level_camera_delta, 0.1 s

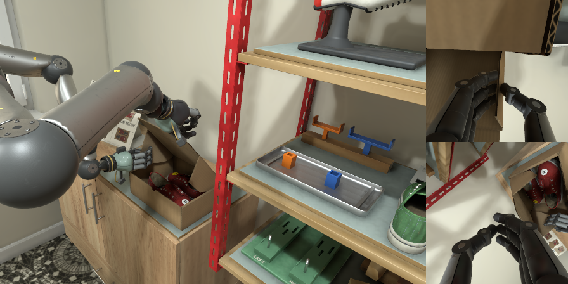R -45 347 799, 40 58 71, -79 61 -7, 0, tips 0 -8 145, 23 3 146, 0 6 147, -23 4 146. L -218 580 1038, 72 9 69, -69 -4 73, 0, tips 0 13 144, 23 -5 146, 0 -3 144, -23 0 145. Base. Camera 755, 3 44 90, 100 -6 0

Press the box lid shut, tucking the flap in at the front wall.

R494474549498482473500t500504499i500499500m500496498r500499499 L503501500501500501500t500484492i500516492m500505498r500502499 B500500500
